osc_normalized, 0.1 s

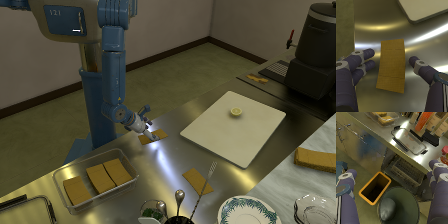R 624 -322 165, 29 81 -52, 94 -12 33, 126, tips 0 -75 146, 12 74 147, -12 74 147. L 389 377 36, -46 50 -73, 82 57 -12, 62, tips 0 40 146, 12 -39 147, -12 -39 147. Camera 1290 490 816, -80 -5 -60, -9 100 4

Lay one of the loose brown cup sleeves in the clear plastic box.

[0.000, 0.000, 0.000, 0.000, 0.000, 0.000, -1.00, 0.000, 0.000, 0.000, 0.000, 0.000, 0.000, 0.000, 0.000, 0.000, -0.005, 0.007, -0.011, 0.006, 0.012, -0.012, 0.01, 0.000, 0.000, 0.000, 0.000, 0.000, 0.000, 0.000, 0.000, 0.000]
